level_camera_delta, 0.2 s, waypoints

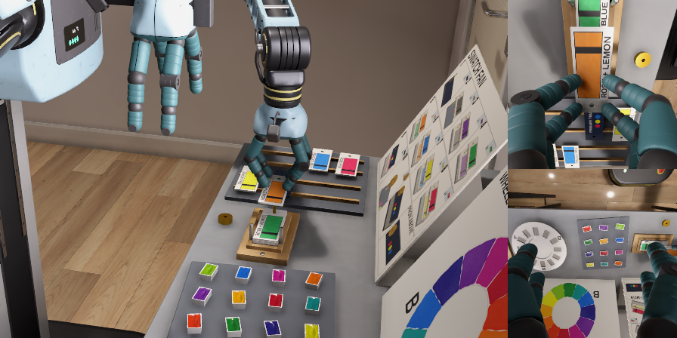R -92 291 768, 0 100 0, 16 0 99, 112, tips 19 -66 131, 19 66 131, -19 66 131, -19 -66 131. L 56 523 1036, -1 100 1, -98 -1 19, 21, tips 19 18 130, 19 -19 131, -19 -19 131, -19 18 131. Base. Camera 611, 1 44 90, 100 -3 0

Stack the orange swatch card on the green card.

R500500500500500500500i500500500 L494509468499500499485t500480491i500530485m500530485r500471485 B500500500
